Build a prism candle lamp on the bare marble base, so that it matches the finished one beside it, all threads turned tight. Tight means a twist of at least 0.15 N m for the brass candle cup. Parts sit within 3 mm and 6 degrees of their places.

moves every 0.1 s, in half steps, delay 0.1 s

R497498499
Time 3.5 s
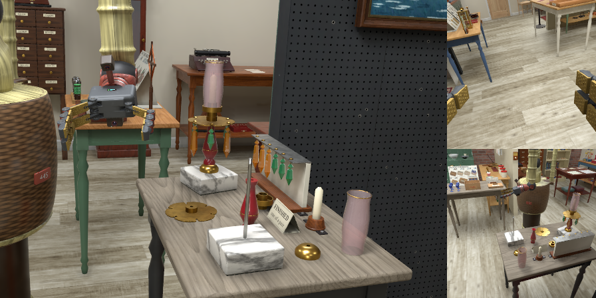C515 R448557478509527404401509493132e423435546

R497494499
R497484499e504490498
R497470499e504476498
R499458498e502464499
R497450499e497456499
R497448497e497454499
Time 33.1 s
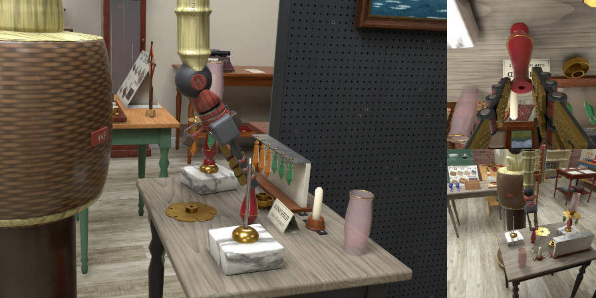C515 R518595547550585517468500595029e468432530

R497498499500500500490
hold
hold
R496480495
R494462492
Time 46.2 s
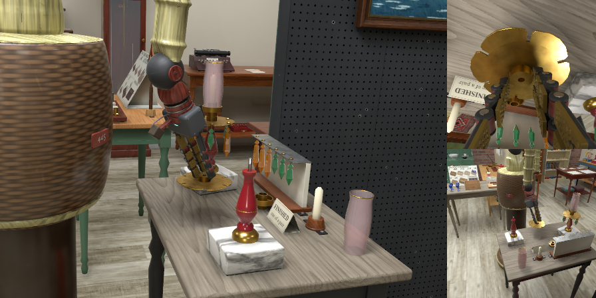C515 R493589553535589529436500577031e464423531

R534410440500532500500
R535410438499532498500
R534410436499532498500
R534412436500532500500
R538420430498534501500
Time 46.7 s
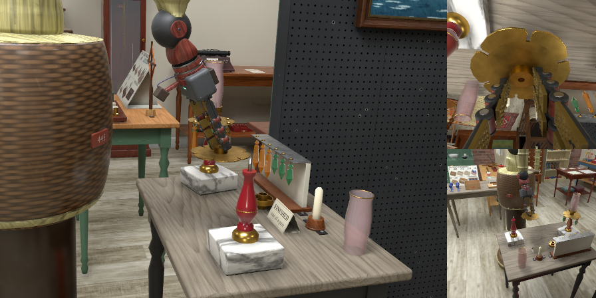C515 R502566537541589519460499592031e454401519

R541432422497536499500
R543454412497538499500
R543478407500536500500
R537500419500532500500
R530514436497524499500
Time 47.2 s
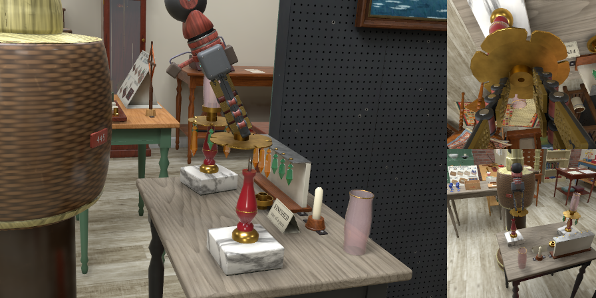C515 R512557515544589506490499600031e451395510

R518520459497516499500
R509520476499508498500
R500510491499504498500
R498500496
hold
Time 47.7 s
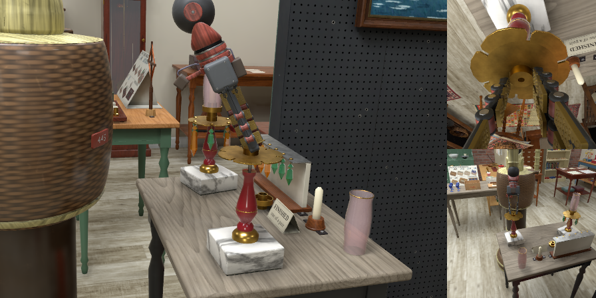C515 R515562509545589501498500600031e455399508

hold
R498502496498500501500
R498504496497502499500
R499502498
hold
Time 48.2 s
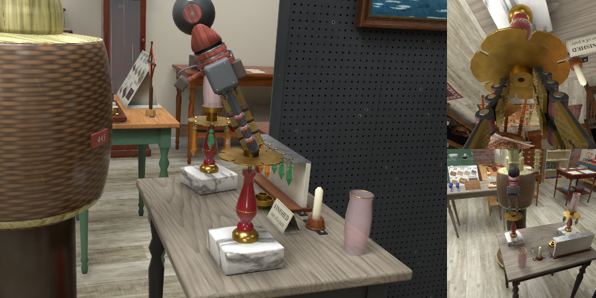C515 R515563509545589500499501600031e456400508

hold
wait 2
R496496500
R496498500
R497502499
R497506499
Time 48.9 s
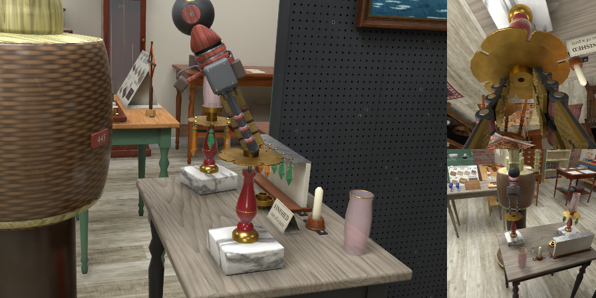C515 R515563509546589499499501600031e456400509

R497508497
R497508497
R497506499
R497506499
R497506499
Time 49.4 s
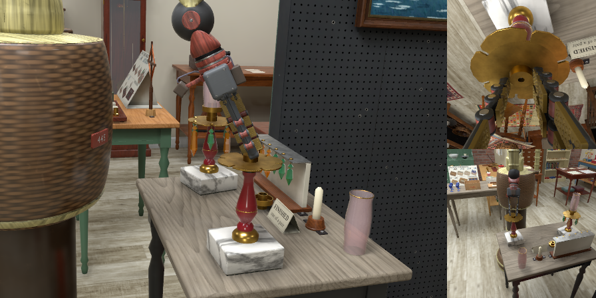C515 R515566509546589499499501600031e458402509

R497506499
R497506499
R497506499
R497508499
R497508499
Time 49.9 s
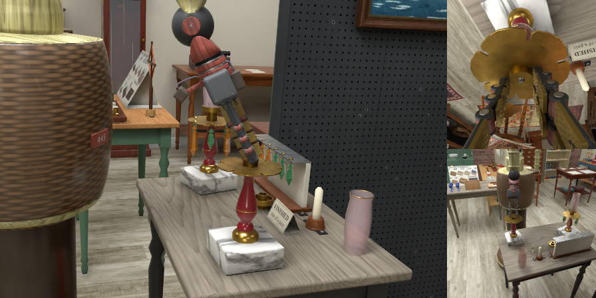C515 R515568509545589499499501600031e460404509

R497506499
R497502499
hold
R497496499
hold
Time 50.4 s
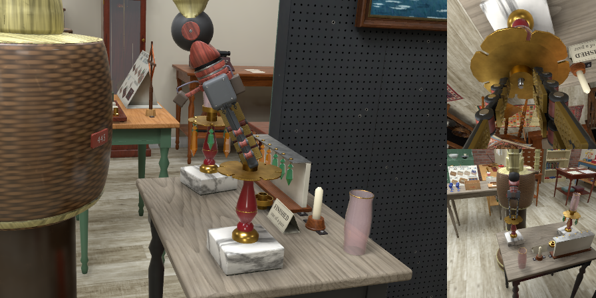C515 R515570509546589499499501600031e461406509

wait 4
R497498499
R497500499
hold
hold
R497496499
hold
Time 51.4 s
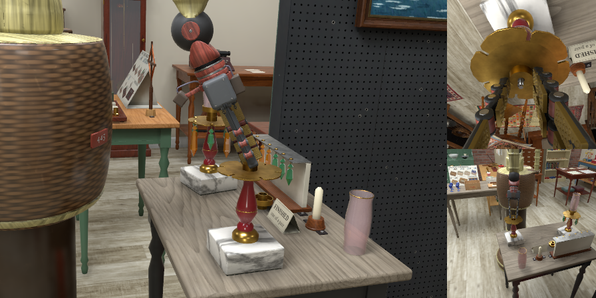C515 R515570509546589500499501600031e461406509

hold
hold
R497498499500500500513
hold
hold
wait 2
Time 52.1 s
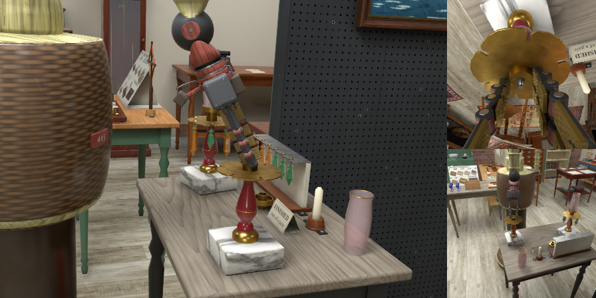C515 R515570509545589499499501600032e461406509

hold
hold
hold
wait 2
R486480498500500500508
R473466499500498500520
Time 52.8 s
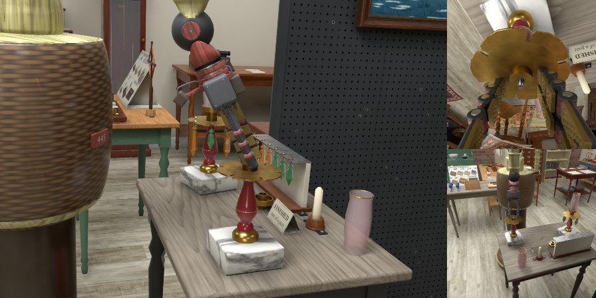C515 R515570509545589499499501600044e460405509

R470462503499494498500
R475470507497490497500
R484478514493482494500
R489486518489474494500
R491490524488468492500
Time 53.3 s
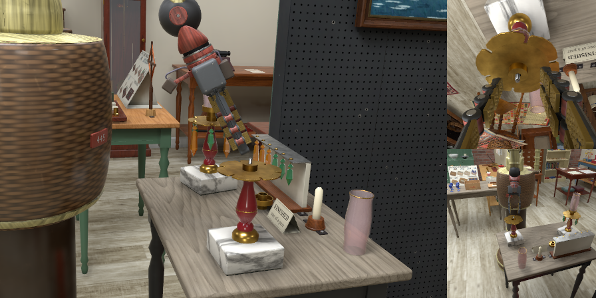C515 R509563511547588501491504600055e454400509

R493492528488466492500
R493496528487464495500
R497500528486464498500
R501506530485464500500
R504510531484466503500
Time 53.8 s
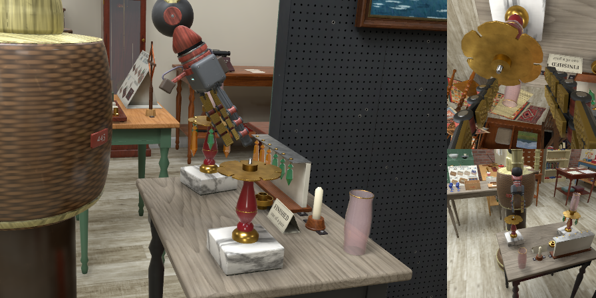C515 R509562518551586505462517591064e453400512

R505512531485466505500
R507514530486466504512
R507516530485466507500
R507516530485466507500
R508514532487464506500
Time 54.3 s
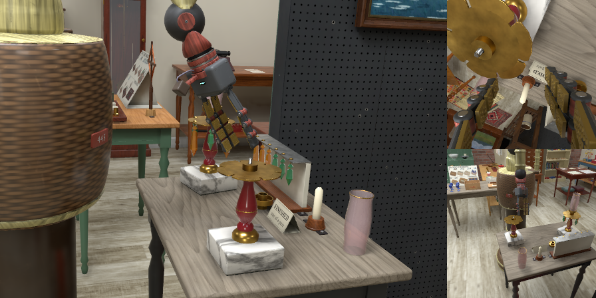C515 R511567527545589507435527571064e457403517

R506516532487464506500
R507514530486466504500
R507516530486466504500
R508516532487464506500
R506516532487464506500
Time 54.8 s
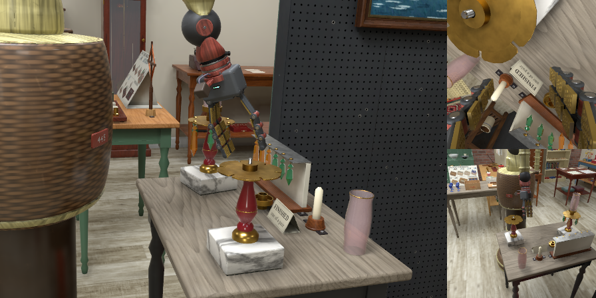C515 R514572536536593509413530539076e463407523

R508514532489464505500
R508516532489464505500
R508516532489464505500
R508516532489464505500
R508516532489466505500
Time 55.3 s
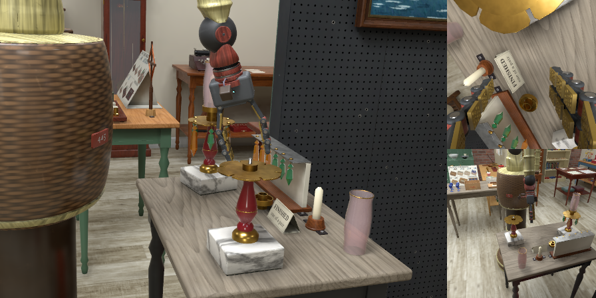C515 R517578545528596509404527504076e467412529

R507516534489466505500
R508518536489464505500
R509520538489464505500
R510522541491464504500e529530533
R511524543492464506500e532534536
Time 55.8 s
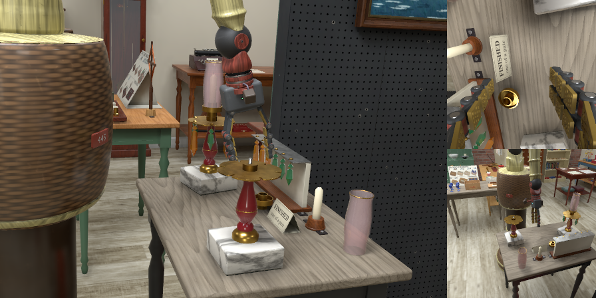C515 R520583553520598507406522474076e470417534

R512526545492464506500
R514526544494464505500
R514526544494462505500
R514526544494462505500
R515528546494464505500
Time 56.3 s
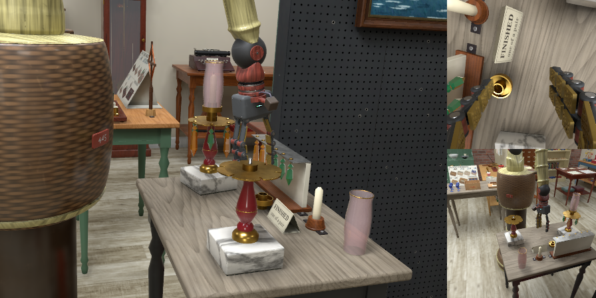C515 R524592566512599505422512439076e477428545

R515528546494464507500
R516528548494464507500
R516528548494464507500
R514528544496466506500
R512524541496468506500
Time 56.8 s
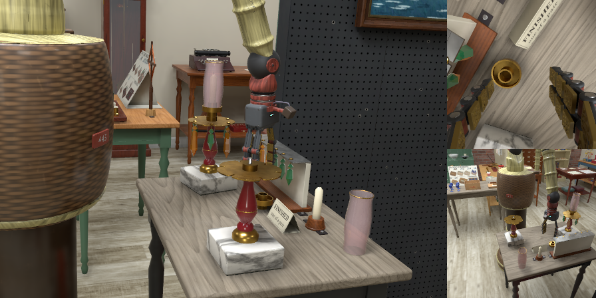C515 R529599578504600502443504418076e481437552

R510518531497474503500
R506510522499482503500
R501504511
hold
hold
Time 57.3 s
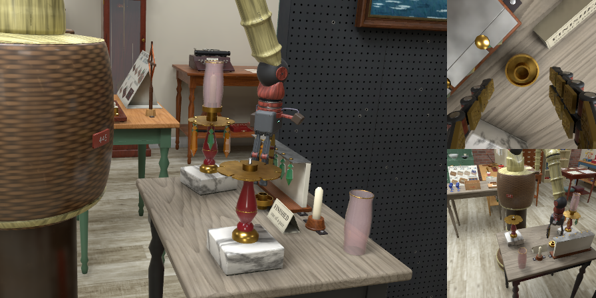C515 R531605586499600500461499408076e483446557

hold
hold
R499516498
R498538496
R497554493500498500500
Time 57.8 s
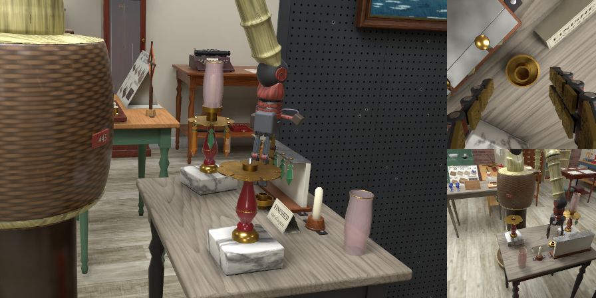C515 R531607585500600500460500408076e484449557

R498554496499498498484
R497546497
R497536497
R497518497502500499500
hold
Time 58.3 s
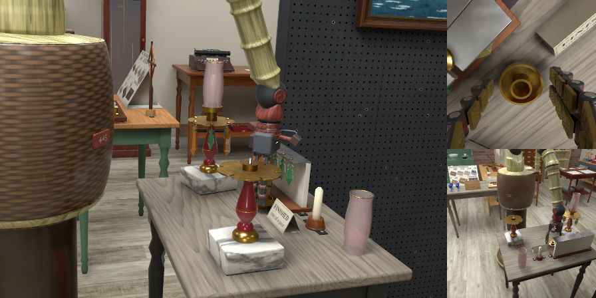C515 R531620585500600499461499408072e486460558

R497496499
R497496499500500500492
hold
hold
hold
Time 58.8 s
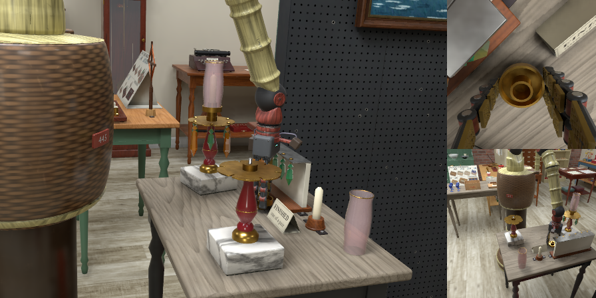C515 R531621585500600500461500408058e486460558

R497496499500500500493
R497496499500500500504
hold
hold
hold
hold
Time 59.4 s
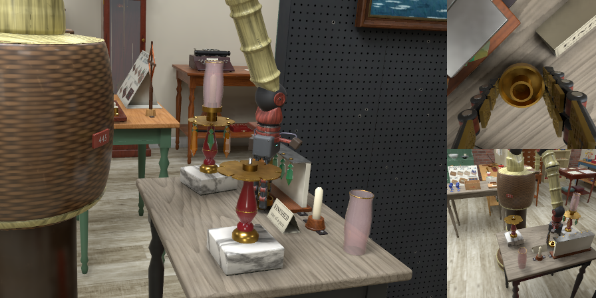C515 R531621585500600500461500408057e486460558

hold
hold
R496478495
R495456489
R491440476
R481434458
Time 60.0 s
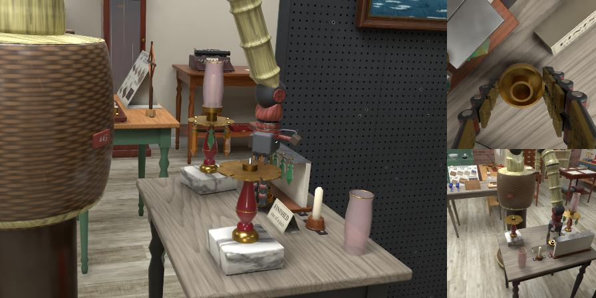C515 R531615584500600500461500408057e485452556

R478426442500500500500
R480420432500498500500
R481418425498496501500
R483418424498494501500
R484418423499494503500
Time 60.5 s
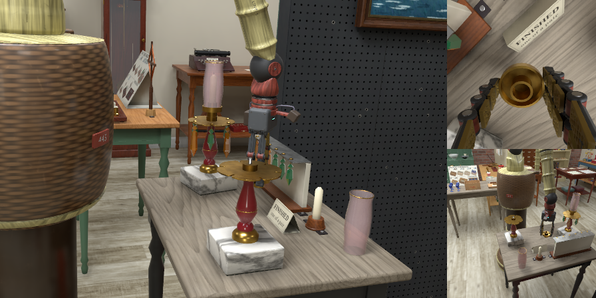C515 R526596567501600501463501407057e481430544

R484418423499494503500
R485418421498494501500
R485420421498494501500
R486422418498494501500
R485426415
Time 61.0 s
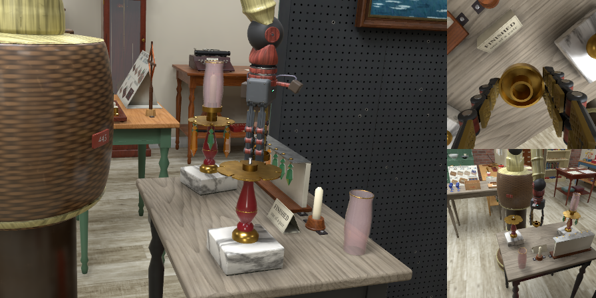C515 R522575547501600501468501405057e474411529

R485432410496496502500
R483440406
R483452400498500501500
R482466400498504501500
R483482411498504501500
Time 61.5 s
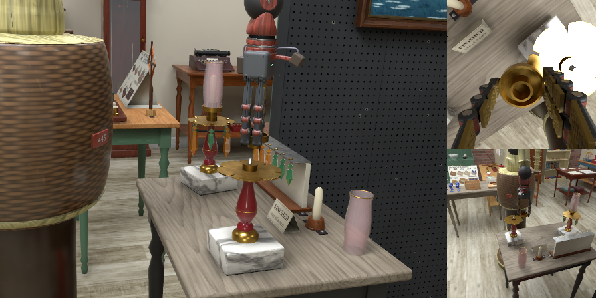C515 R518561523501600501470501405057e466399514

R486496427498504501500
R489508452
R495514474498502501500
R497510488
hold
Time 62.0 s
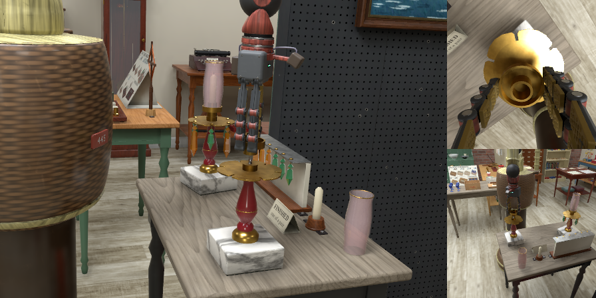C515 R516562509500600500467500406057e467399508

hold
hold
hold
R498496496501500497500
R500496496
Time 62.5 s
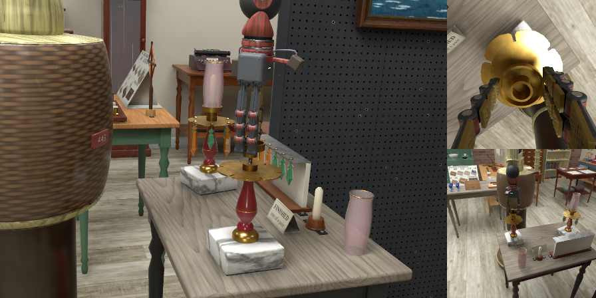C515 R516562509500600500467500406057e467399508

R498496496501500497500
hold
R497496499
hold
hold
hold
